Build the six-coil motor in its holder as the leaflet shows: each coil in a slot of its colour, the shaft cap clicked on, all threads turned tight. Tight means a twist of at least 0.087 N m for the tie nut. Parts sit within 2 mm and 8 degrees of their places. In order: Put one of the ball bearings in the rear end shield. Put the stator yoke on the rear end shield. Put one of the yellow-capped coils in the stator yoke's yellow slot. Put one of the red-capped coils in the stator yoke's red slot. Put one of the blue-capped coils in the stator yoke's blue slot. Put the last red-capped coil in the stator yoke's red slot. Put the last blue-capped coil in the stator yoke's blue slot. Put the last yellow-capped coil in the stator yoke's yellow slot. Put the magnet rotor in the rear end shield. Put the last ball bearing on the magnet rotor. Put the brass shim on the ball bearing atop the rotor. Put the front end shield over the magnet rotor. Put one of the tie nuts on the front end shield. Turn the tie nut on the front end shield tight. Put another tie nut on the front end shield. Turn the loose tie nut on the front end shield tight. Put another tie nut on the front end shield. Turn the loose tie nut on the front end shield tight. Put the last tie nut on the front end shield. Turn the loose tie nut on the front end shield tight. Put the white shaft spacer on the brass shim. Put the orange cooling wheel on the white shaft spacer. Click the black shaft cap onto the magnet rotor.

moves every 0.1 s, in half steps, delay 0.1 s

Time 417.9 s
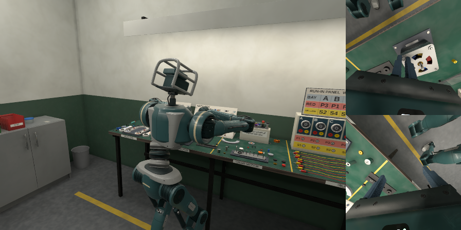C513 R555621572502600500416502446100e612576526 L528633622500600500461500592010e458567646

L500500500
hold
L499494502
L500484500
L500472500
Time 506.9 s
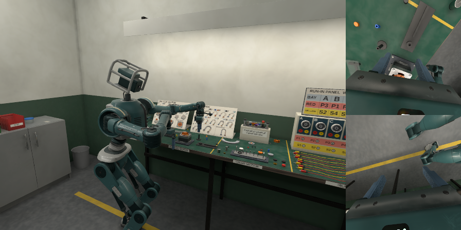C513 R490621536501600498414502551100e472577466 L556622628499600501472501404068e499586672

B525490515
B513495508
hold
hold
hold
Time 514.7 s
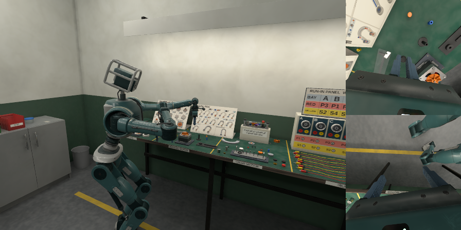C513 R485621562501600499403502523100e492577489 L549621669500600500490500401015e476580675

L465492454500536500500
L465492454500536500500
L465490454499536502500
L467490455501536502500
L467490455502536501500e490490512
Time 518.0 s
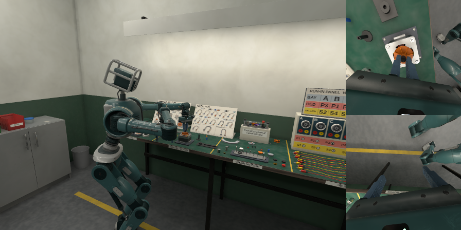C513 R485621562501600499403502523100e492577489 L525626635499600500414499448015e469581683

L500504500
L500502500
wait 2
L500506500
L502510501
L500514500
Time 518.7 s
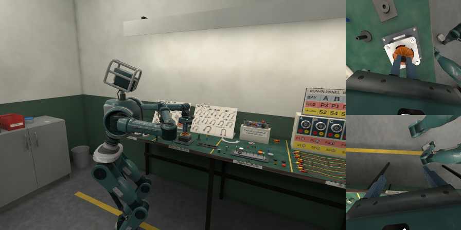C513 R485621562501600499403502523100e492577489 L525627635500600500414499448015e469582683

L500516500
hold
L500516500
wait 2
L500510500
L500504500
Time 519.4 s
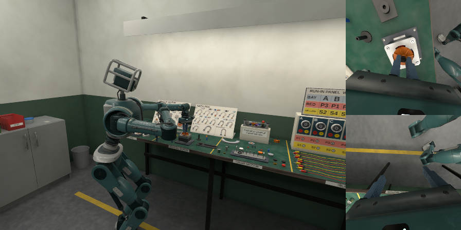C513 R485621562502600499403502523100e492577489 L525628635500600500414500448015e469582683

L500498500
L500494500
hold
L502494501
hold
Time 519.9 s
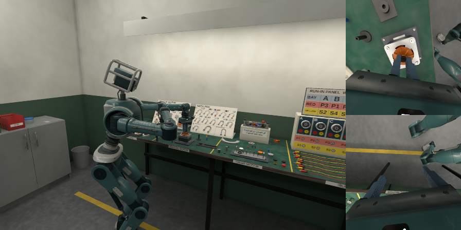C513 R485621562501600499403502523100e492577489 L525628635499600500414499448015e469582683

hold
L500498500
L500500500501500498510
L500502500501500498505
L500500500500500500500
L500486500
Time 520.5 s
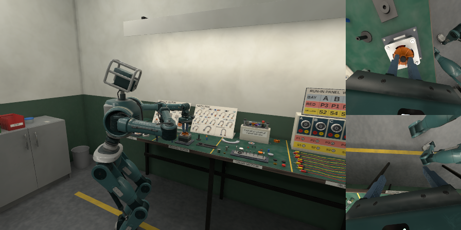C513 R485621562501600499403502523100e492576489 L525627635500600500414500448024e469582683

L495470503
L469472512
L442482527
L422492538
L413494539
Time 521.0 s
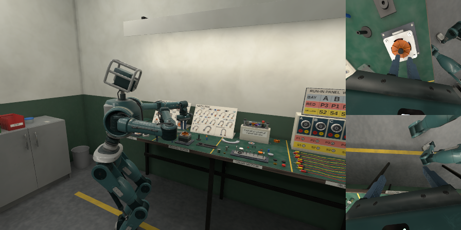C513 R485621562501600499403502523100e492577489 L519622637500600500414500448020e465580687

L413494539
L418494536
L433496530501500502500
L452498521
L474500511
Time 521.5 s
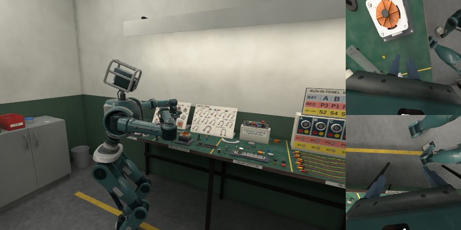C513 R485621562501600499403502523100e492577489 L498620647500600500414500448020e447578699

L491500503500500500500
hold
hold
hold
hold
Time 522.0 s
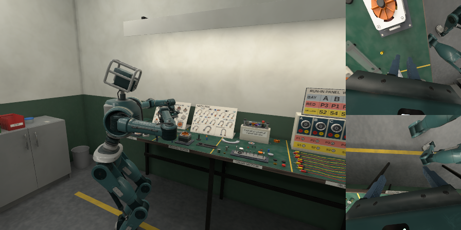C513 R485621562501600499403502523100e492577489 L495620648500600500414500448020e443577701

hold
hold
hold
hold
hold
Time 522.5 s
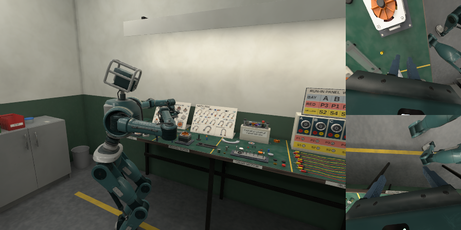C513 R485621562501600499403502523100e492577489 L495620648500600500414500448020e443577701

done
